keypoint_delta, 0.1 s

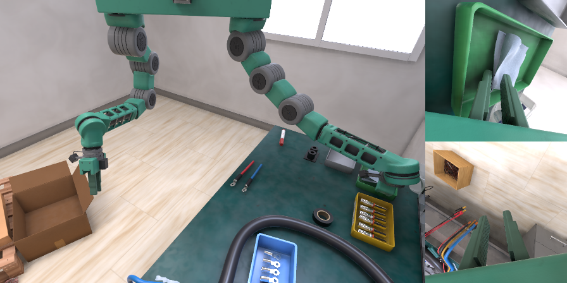R -401 666 611, 2 91 -42, -4 42 91, 24. L 672 653 680, 38 74 55, 42 -67 61, 16. Base. Camera 1439, 2 57 82, 100 -3 0

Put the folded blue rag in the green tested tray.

R500500500 L494487491
